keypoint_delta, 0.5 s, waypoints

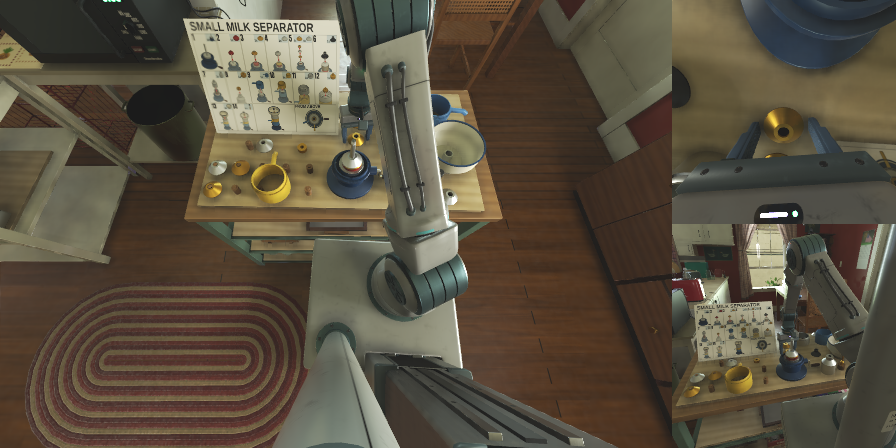R 68 652 567, 0 100 0, -99 0 -15, 69. Base. Head 3 69. Camera 678, 0 93 36, 100 0 0

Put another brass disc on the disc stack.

R500500500482500498518500503
